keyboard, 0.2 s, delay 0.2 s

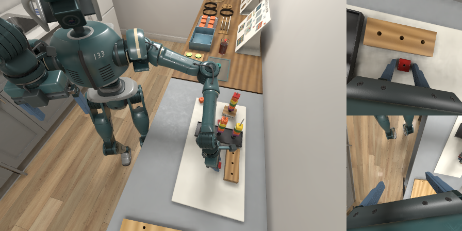R -307 367 275, 0 100 0, 98 0 18, 110. L 196 771 271, 36 93 -11, -30 0 -95, 44. Base. Camera 1659, -1 81 58, 100 1 0

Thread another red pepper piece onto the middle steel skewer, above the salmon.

L> x16
